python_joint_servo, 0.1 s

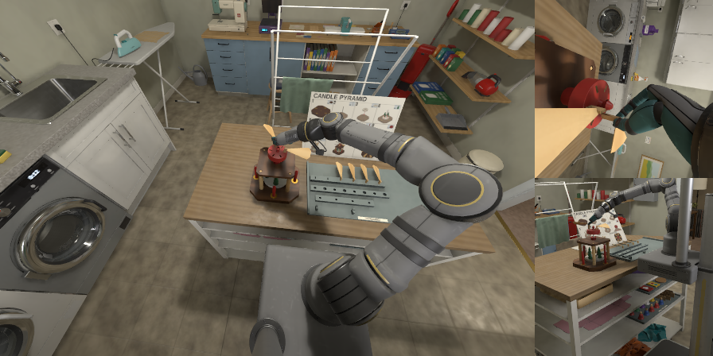R joints 54 44 76 103 22 38 -142, 515 189 247, 62 41 -67, -48 87 8, 0, tips 13 33 104, 14 45 105, 5 38 53. Torso joints 587. Base. Camera 12 166 709, 58 6 -81, 11 -99 0
arm.servo_j([0.944, 0.772, 1.331, 1.799, 0.376, 0.671, -2.482])
arm.gripper.move(0.000)
arm.move_thumb(0.013, 0.033, 0.104)
arm.move_index(0.014, 0.045, 0.105)
arm.move_middle(0.005, 0.038, 0.053)
torso.move(0.587)
base.move(0.000, 0.000, 0.000)

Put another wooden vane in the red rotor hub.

arm.servo_j([0.936, 0.785, 1.323, 1.808, 0.371, 0.656, -2.491])
arm.move_thumb(0.014, 0.040, 0.102)
arm.move_index(0.015, 0.038, 0.103)
